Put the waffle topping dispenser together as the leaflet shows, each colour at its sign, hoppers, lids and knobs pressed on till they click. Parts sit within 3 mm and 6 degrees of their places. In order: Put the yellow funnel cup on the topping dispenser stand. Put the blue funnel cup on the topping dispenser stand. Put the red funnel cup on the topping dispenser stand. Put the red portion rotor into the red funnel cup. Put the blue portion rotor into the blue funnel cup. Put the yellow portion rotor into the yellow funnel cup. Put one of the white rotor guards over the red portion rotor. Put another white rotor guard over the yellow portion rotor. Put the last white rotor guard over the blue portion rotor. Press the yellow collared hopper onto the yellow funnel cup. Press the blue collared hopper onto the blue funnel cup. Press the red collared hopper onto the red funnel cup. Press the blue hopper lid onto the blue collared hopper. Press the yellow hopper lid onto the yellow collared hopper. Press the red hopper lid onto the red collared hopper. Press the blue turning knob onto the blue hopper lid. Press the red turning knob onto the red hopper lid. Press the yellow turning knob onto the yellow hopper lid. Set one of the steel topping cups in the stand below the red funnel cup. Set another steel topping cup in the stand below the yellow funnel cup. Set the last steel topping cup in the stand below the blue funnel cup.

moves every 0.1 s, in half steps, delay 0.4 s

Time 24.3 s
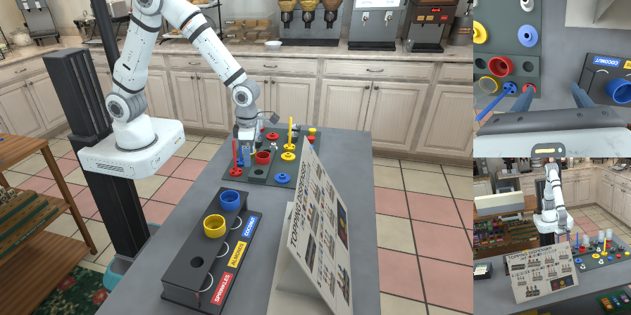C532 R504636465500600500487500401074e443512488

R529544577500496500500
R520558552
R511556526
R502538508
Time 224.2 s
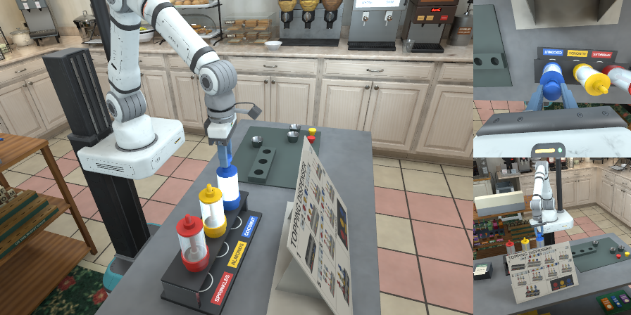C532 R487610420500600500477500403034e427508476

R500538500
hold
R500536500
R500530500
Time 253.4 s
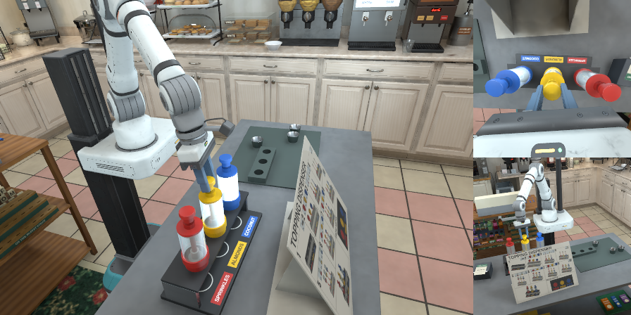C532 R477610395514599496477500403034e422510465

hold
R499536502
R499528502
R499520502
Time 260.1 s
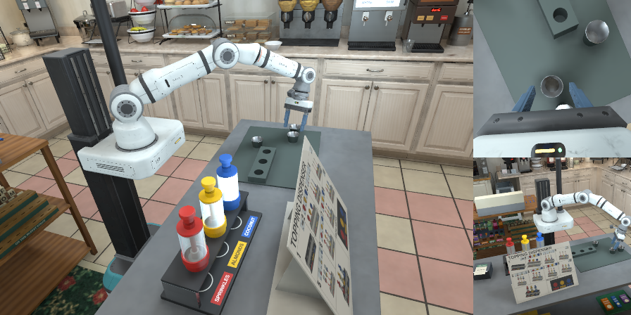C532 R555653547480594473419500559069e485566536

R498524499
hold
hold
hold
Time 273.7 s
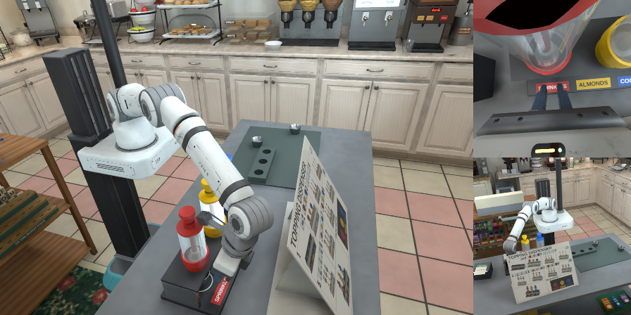C532 R481652364467594512536500593020e450570428

R502390501
R502392505
R505396521500496500500
R506402540500490500500
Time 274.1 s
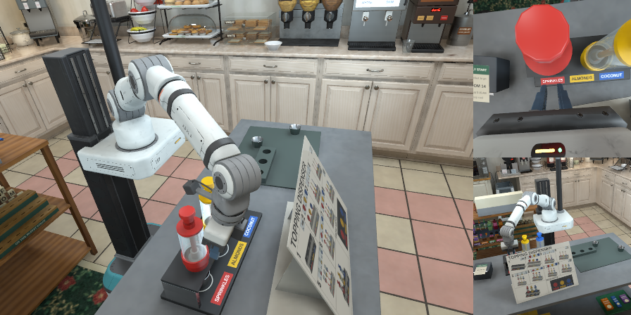C532 R481629364475596510536500593020e445553432

R510424566501484503500
R514448587501482503500
R520474602499480502500
R520492606500478500500
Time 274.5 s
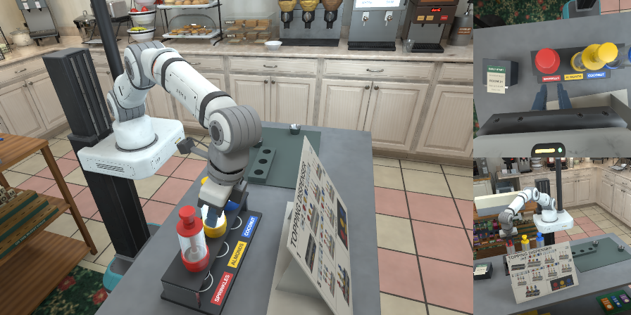C532 R481607367475596509534500594020e443546436

R517504607502476501500
R518508605501476503500
R520508606499478502500
R519506608500478500500
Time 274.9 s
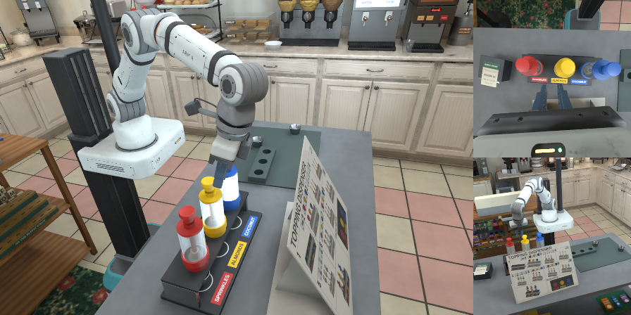C532 R485598386472596505521501598020e441529450

R519506608500476500500
R520508606502476501500
R520508606502478501500
R520508606502478501500
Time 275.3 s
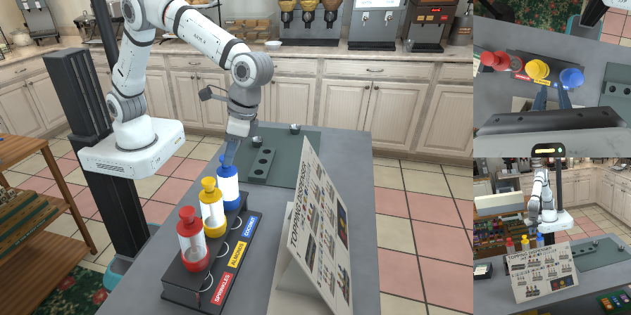C532 R489599409471596500503501600020e439518465

R520506606500478500500
R520506606499478502500
R518508605499476502500
R518508605502476501500
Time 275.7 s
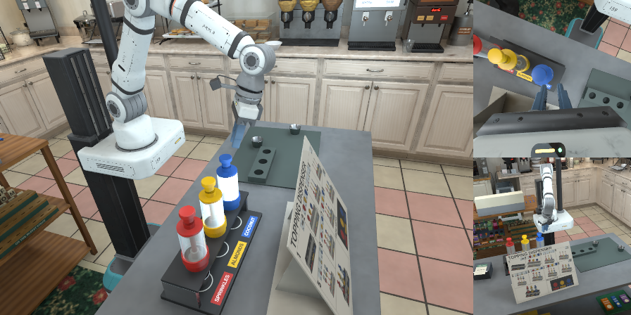C532 R493601431470595495486501599020e437512478

R520506606502478501500
R520508606502478501500
R520510606502476501500
R520508606500476500500
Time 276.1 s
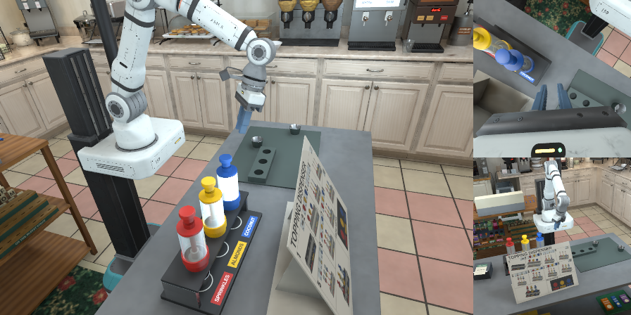C532 R498603454471595488468502595020e436508489

R520506606499478502500
R520506606501478503500
R521508604502478501500
R521510604502478501500
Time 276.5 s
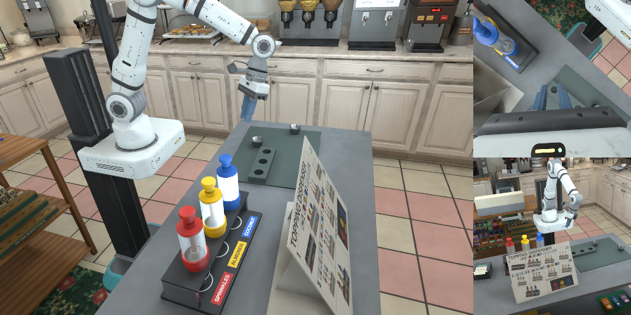C532 R502605477473595484452501588020e437507498

R520508606500476500500
R522508607500476500500
R520512606502478501500
R520520602501478503500
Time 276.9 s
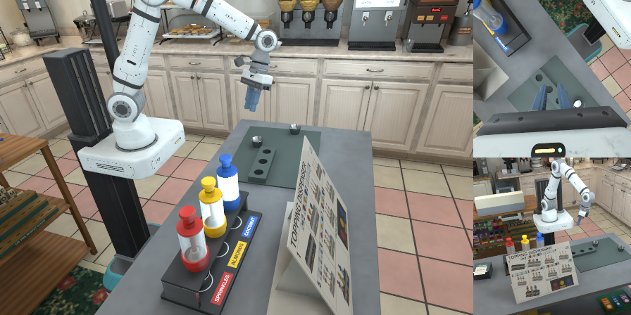C532 R507606500475594479438501579020e439508507

R520540595499480502500
R516560584500482500500
R512582559502486501500
R507596533502492501500
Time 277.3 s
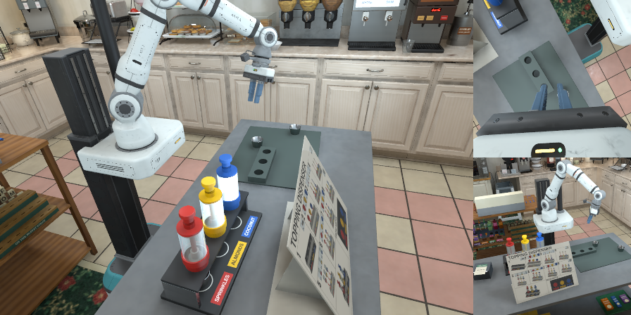C532 R511608523478594475426500567020e443511517

R503600515
R500588504501500498500
R498554499
hold
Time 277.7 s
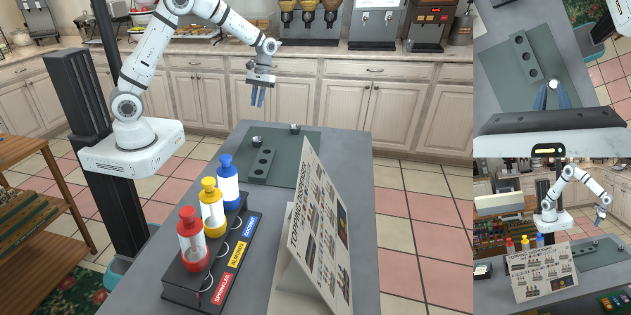C532 R514623538480594472418500557020e451517527

hold
hold
R500536500
R500572500
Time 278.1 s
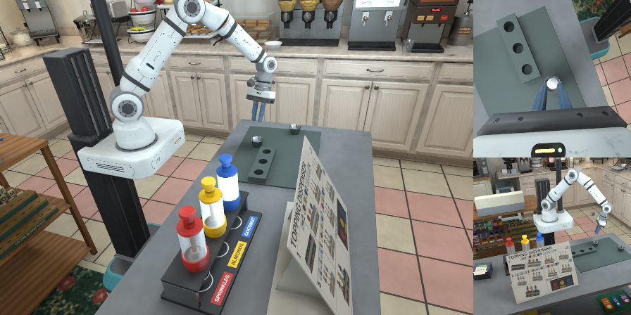C532 R514638539480594472418500557020e459524530

R500578500
R500556500
R498528499
hold
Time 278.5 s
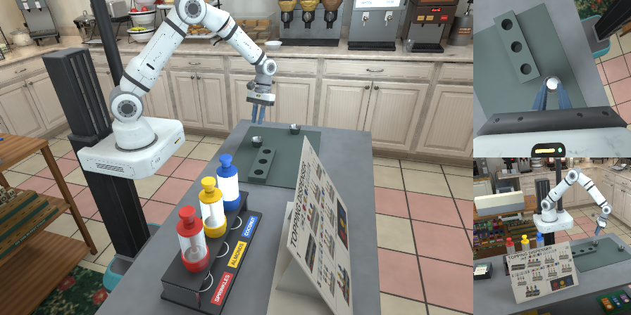C532 R514643539481594472418500557020e460526531

hold
hold
hold
R500500500500500500540
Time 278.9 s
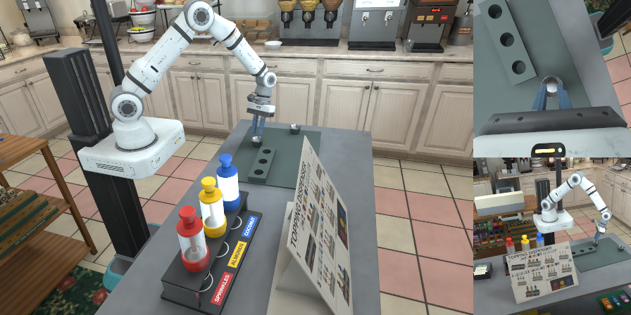C532 R515653539481594472418500557020e465532533

R500500500500500500540
R500498500500500500540
R500498500500500500540
R500500500500500500539
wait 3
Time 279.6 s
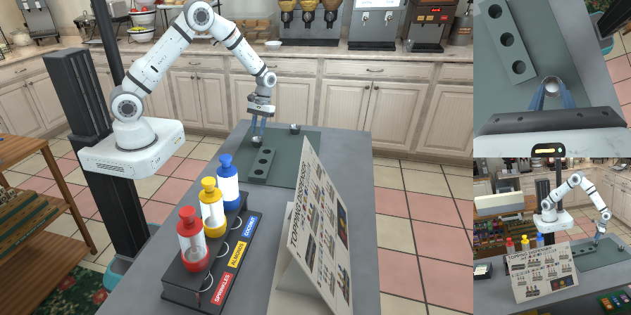C532 R515653539481594472418500557034e465532533

hold
hold
R500502500
R502520501
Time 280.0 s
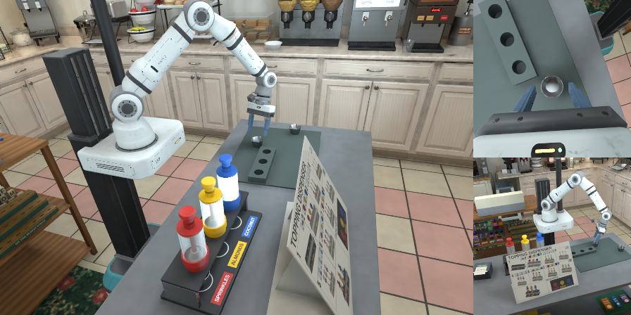C532 R515653539481594472418500557069e465532533

R504540500
R504548500
R503542499
R498526499
hold
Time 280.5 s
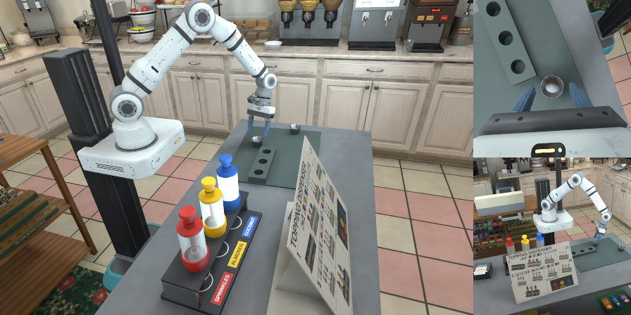C532 R515656539481594472418500557069e466533533

hold
hold
hold
R500500500500500500478
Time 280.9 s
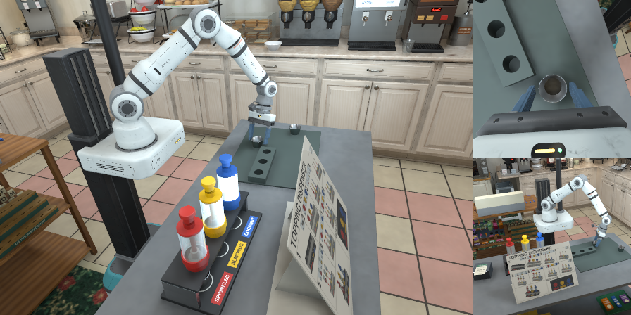C532 R515664539481594472418500557069e470538534

hold
hold
hold
hold
hold
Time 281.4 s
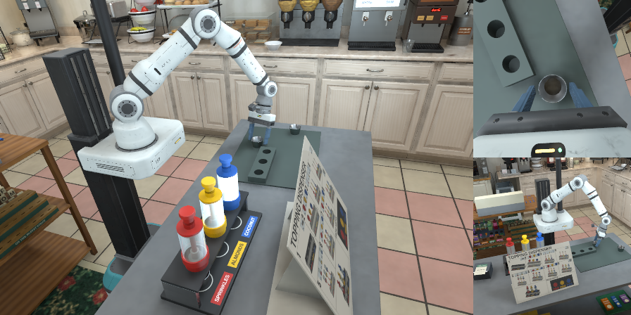C532 R515664539481594472418500557065e470538534

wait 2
R500474500
R499448497
R497424480501504498500
R494416460501508498500
R492424434501514498500
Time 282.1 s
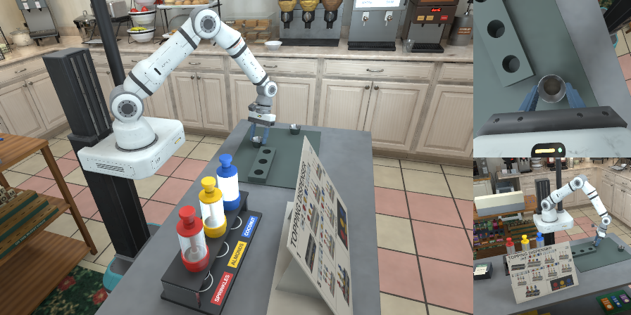C532 R515664539481594472418500557053e470538534

R489440415502518496500
R488450405502520496500
R487452402500520496500
R486454404501520494500
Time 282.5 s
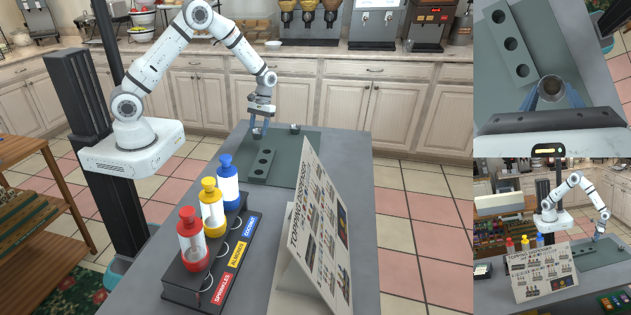C532 R515649535481594473419501559053e464529530

R486456404503520495500
R487456402502520496500
R488456403500520496500
R488454403500520496500
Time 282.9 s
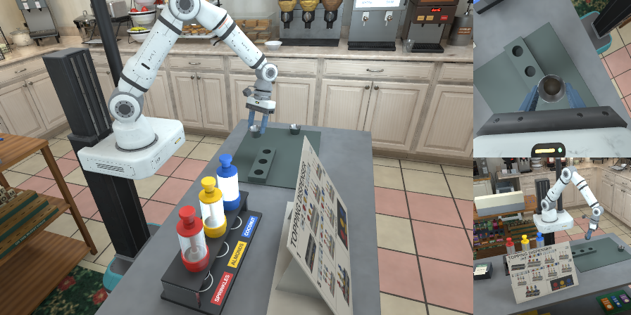C532 R512638516480595477428502570053e456519517

R487454402500520496500
R487456402503520495500
R488456403503520495500
R488454403500520496500
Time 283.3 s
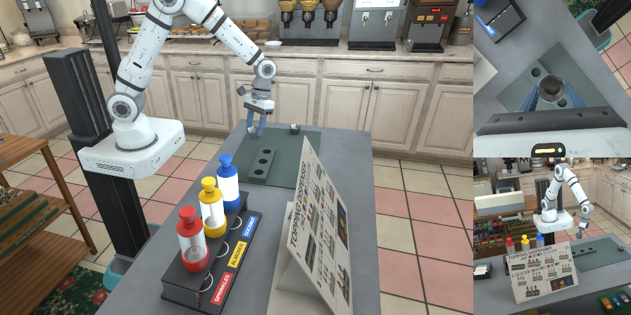C532 R509628495481597482440503580053e449513506

R488454403500520496500
R488456400500520496500
R488456400502520496500
R489456401503520495500
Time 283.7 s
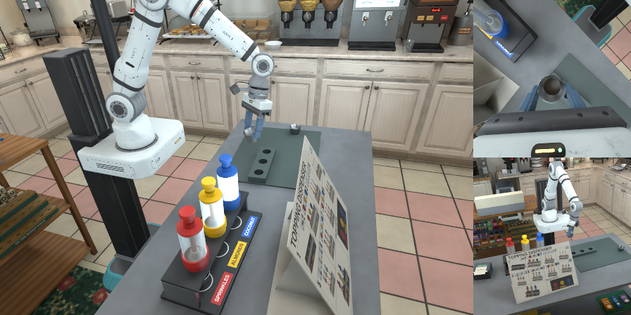C532 R506619474482598487453503588053e442510497

R488456403501520494500
R487456402500520496500
R488456403502520496500
R489456401502520496500
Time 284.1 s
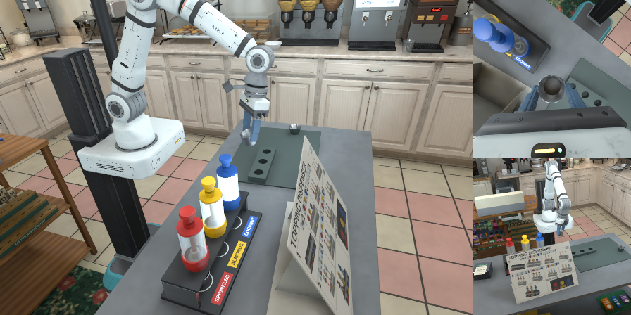C532 R504609453484598491467503594053e437509489

R488456400501520494500
R487456402501520494500
R489456401500520496500
R489466399502520496500
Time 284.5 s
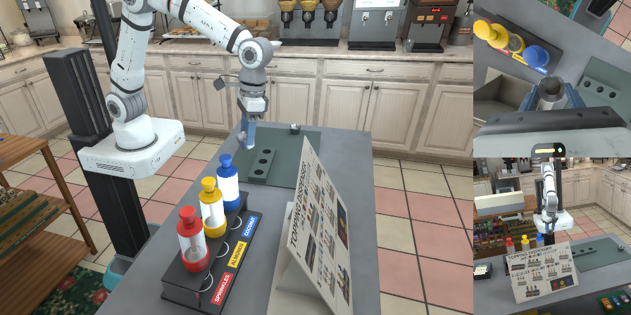C532 R501600432486599495482502598053e435510481

R489482399503520495500
R487522414500518496500
R492562434499514497500
R497582464
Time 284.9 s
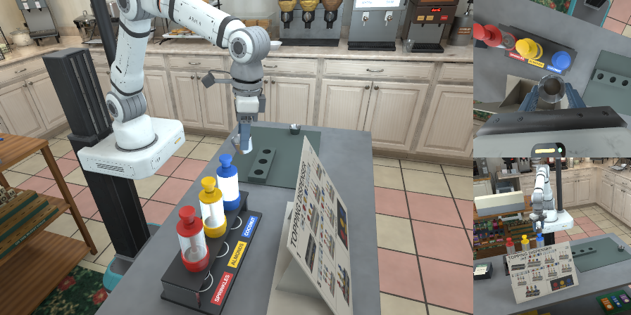C532 R498590411490599498497501600053e436513471

R499584486501502498500
R498578499
R499574502
R499574502
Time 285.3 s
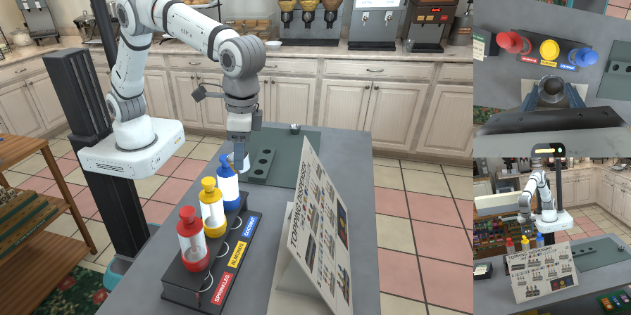C532 R496594392493600501510500600053e438521459

R499572502
R499572502
R499572502
R499572502
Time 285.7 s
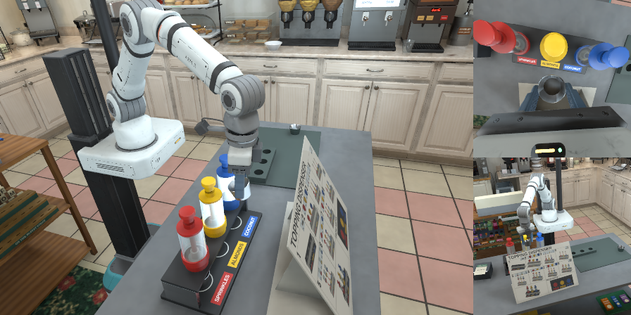C532 R496611390493600501511499599053e440525455

R499572502
R500572500
R498572499499502502500
R496568500499502506500
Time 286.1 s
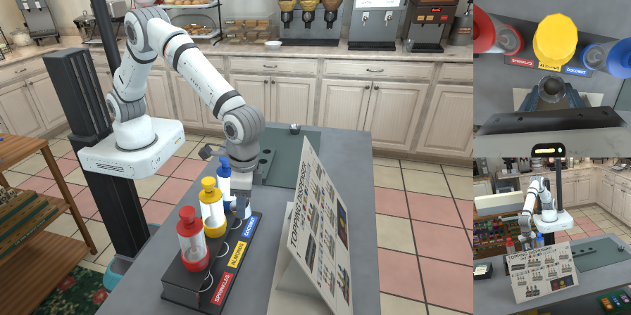C532 R496627390493600501511499599053e443529452

R493564501501504512500
R489550499502506517500
R488536498504506518500
R492516498502504513500
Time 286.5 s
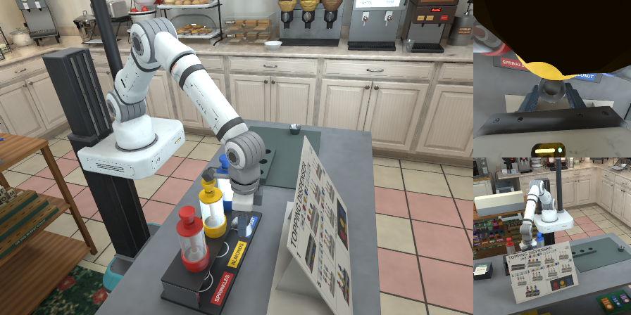C532 R496643390493600501511499599053e447536448

hold
hold
R496510500501502507500
R489522499502504517500
